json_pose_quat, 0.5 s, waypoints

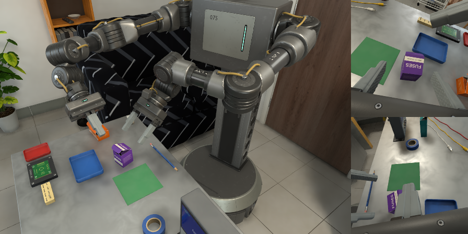R 712 -97 153, 11 78 -62, 99 -13 0, 0. L 619 -55 109, 77 -12 -63, -13 -99 3, 82. Base. Camera 1022 449 624, -64 -51 -58, -63 78 0
{"right": {"position": [0.712, -0.097, 0.153], "rotation": [0.285, -0.677, -0.594, -0.329], "gripper": 0.000}, "left": {"position": [0.619, -0.055, 0.109], "rotation": [0.040, 0.901, -0.055, 0.428], "gripper": 0.082}, "base": [0.000, 0.000, 0.000]}

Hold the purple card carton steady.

{"right": {"position": [0.732, -0.084, 0.137], "rotation": [0.289, -0.665, -0.614, -0.312]}, "left": {"position": [0.614, -0.072, 0.093], "rotation": [0.017, 0.906, -0.034, 0.423]}}
